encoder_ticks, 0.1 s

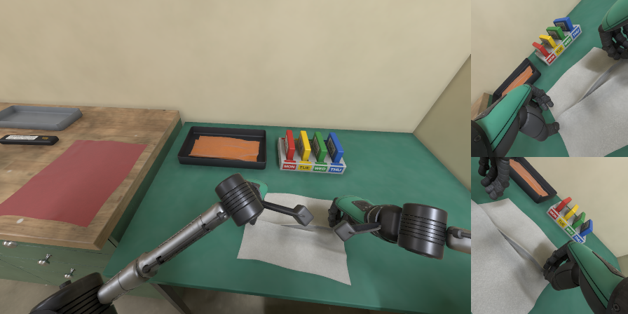R joints 90 80 -114 136 30 -51 69, 391 -222 880, 1 -1 -100, 99 17 1, 0, tips 16 44 122, 20 56 125, 4 54 124, -12 51 122, -28 52 109. L joints 25 15 -49 123 2 -96 42, 397 -12 906, 1 1 -100, -98 20 0, 34, tips 15 -23 125, 21 -71 126, 4 -71 125, -13 -72 121, -27 -73 109. Torso joints 290. Base. Head 6 38. Camera 120 8 1351, 73 8 -67, 10 -100 -1
3070,2956,747,3592,2394,1464,2831,0,16,44,122,20,56,125,4,54,124,-12,51,122,-28,52,109,2336,2223,1485,3450,2067,952,2521,34,15,-23,125,21,-71,126,4,-71,125,-13,-72,121,-27,-73,109,290,0,0,2048,2113,2479

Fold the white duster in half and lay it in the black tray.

3070,2957,746,3592,2394,1464,2831,0,16,54,118,20,47,122,4,52,124,-12,51,122,-28,52,109,2332,2225,1482,3450,2063,957,2523,34,15,-22,125,21,-72,126,4,-72,125,-13,-72,121,-27,-74,109,290,0,0,2048,2112,2477
